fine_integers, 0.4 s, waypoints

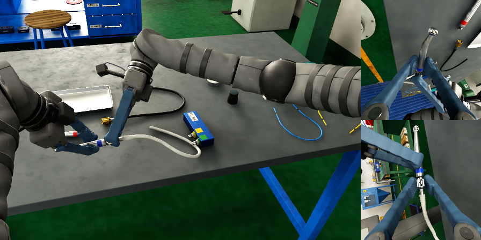R 628 -50 100, -24 81 -54, 46 -39 -80, 16. L 655 -5 101, -4 -55 -84, 75 -57 34, 14. Camera 206 290 588, 44 -64 -63, -80 -60 4
62836,-5009,10001,-20362,-6540,-210,1639,65525,-479,10095,23801,10536,-3615,1351

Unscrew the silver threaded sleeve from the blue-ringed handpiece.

62502,-4851,10081,-25076,-11561,-5319,43,65518,-477,10122,23816,10563,-3561,0
